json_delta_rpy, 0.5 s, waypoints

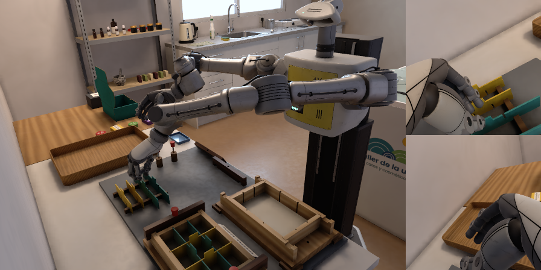R 659 -353 1022, 80 19 -57, 24 -97 0, 30, tips 15 28 134, 25 74 136, 7 74 136, -12 74 132. L 763 -186 881, 0 -17 -98, -100 -1 0, 12, tips 16 -37 134, 26 -65 136, 7 -65 135, -11 -43 71. Base. Camera 1069 687 1449, -49 -75 -43, -82 57 -6

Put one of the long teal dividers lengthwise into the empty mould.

{"right": {"position": {"x": -0.3, "y": 0.6, "z": 0.4}, "thumb": {"thumb_x": 0.3, "thumb_y": -0.2, "thumb_z": 0.0}, "index": {"index_x": 0.0, "index_y": 0.3, "index_z": 0.0}}, "left": {"position": {"x": -0.3, "y": -2.6, "z": -34.8}, "rotation": {"roll": -0.2, "pitch": -0.4, "yaw": -0.5}, "grip": 0.12, "thumb": {"thumb_x": -0.3, "thumb_y": 0.8, "thumb_z": -0.4}, "index": {"index_x": 0.0, "index_y": 0.6, "index_z": -0.3}, "middle": {"middle_x": 0.0, "middle_y": -0.6, "middle_z": 0.3}, "ring": {"ring_x": 0.0, "ring_y": 0.0, "ring_z": 0.1}}, "base": {"forward": 0.0, "left": 0.1, "turn_left": 0.0}}
